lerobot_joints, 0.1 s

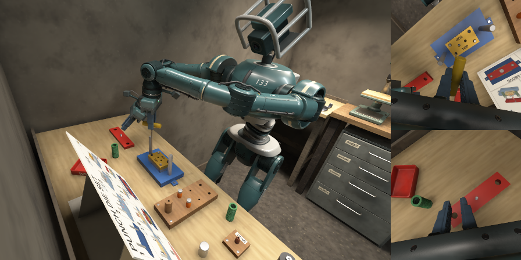R joints 75 65 -87 115 -139 76 84, 513 -340 100, 56 -27 -79, -44 -90 0, 18. L joints 97 -16 -86 48 -86 95 -163, 486 -139 200, 0 0 -100, 74 67 0, 16. Torso joints 426. Base. Camera 832 463 594, -60 -62 -50, -76 64 11
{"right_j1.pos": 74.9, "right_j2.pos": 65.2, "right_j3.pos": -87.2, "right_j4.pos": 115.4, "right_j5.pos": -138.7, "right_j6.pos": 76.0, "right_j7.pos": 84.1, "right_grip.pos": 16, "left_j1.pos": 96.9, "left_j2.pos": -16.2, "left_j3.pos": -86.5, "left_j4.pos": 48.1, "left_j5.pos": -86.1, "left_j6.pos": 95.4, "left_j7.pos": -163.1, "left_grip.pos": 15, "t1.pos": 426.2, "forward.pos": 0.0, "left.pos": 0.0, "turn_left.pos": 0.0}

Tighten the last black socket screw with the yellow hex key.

{"right_j1.pos": 74.9, "right_j2.pos": 65.2, "right_j3.pos": -87.2, "right_j4.pos": 115.4, "right_j5.pos": -138.8, "right_j6.pos": 76.0, "right_j7.pos": 84.1, "right_grip.pos": 16, "left_j1.pos": 97.2, "left_j2.pos": -16.2, "left_j3.pos": -86.8, "left_j4.pos": 48.1, "left_j5.pos": -85.7, "left_j6.pos": 95.3, "left_j7.pos": -141.6, "left_grip.pos": 0, "t1.pos": 426.2, "forward.pos": 0.0, "left.pos": 0.0, "turn_left.pos": 0.0}
